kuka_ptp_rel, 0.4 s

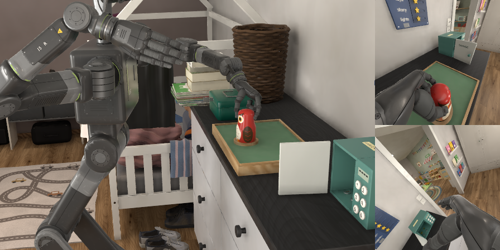R joints 87 129 -41 122 106 -59 93, 263 -480 491, 79 48 -37, 49 -87 -9, 96, tips 15 -12 123, 21 106 124, 4 106 125, -13 107 122, -28 104 102. L joints 83 52 -91 107 87 -36 43, 469 84 138, -19 -52 -83, -93 36 -2, 34, tips 17 -13 124, 15 -79 125, 7 -45 62, -10 -43 56, -22 -42 51. Torso joints 365. Camera 386 -1653 675, -7 95 -31, 100 7 -3

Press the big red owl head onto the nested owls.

R: PTP_REL {A1 -0.12, A2 -0.11, A3 0.01, A4 -0.06, A5 -0.08, A6 0.03, A7 0.05}
L: PTP_REL {A1 -1.37, A2 -0.31, A3 -0.38, A4 -0.69, A5 -0.83, A6 1.17, A7 -0.44}
L: GRIP(19.4)
